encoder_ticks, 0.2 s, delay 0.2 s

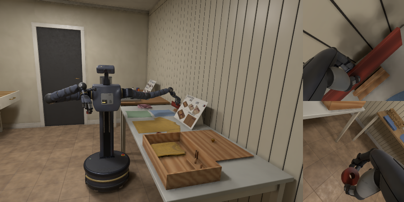R joints 86 55 -61 127 75 -88 49, 461 -165 193, 0 0 -100, 94 35 0, 38, tips 15 20 124, 23 73 126, 6 73 125, -10 43 56, -22 42 51. L joints 112 130 -73 53 57 -69 1, -80 893 86, 0 0 -100, -8 -100 0, 1, tips 16 -38 124, 20 -56 126, 4 -54 125, -12 -51 121, -27 -51 109. Torso joints 572. Base. Camera 1984 -92 605, -94 29 -21, 28 96 4
3029,2677,1354,3498,2905,1047,2605,38,15,20,124,23,73,126,6,73,125,-10,43,56,-22,42,51,3324,3530,1216,2649,2693,1258,2055,1,16,-38,124,20,-56,126,4,-54,125,-12,-51,121,-27,-51,109,572,0,0,2048

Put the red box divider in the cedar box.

3028,2677,1354,3498,2906,1048,2605,22,15,30,123,23,69,125,6,68,124,-10,44,55,-21,42,51,3256,3519,1294,2663,2703,1200,2065,0,19,-72,107,20,-36,116,4,-46,121,-11,-48,120,-27,-51,109,572,0,0,2048
